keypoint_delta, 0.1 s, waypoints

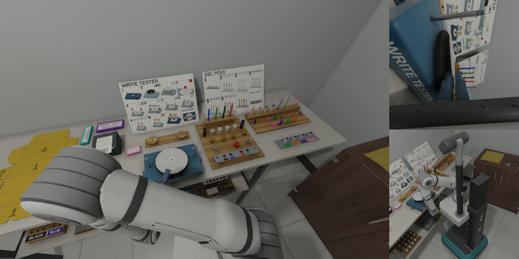R -120 622 310, 15 11 98, 2 -99 11, 4. Base. Camera 1544, 0 74 68, 100 0 0

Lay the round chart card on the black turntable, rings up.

R500500500500509499500489501 B500500500
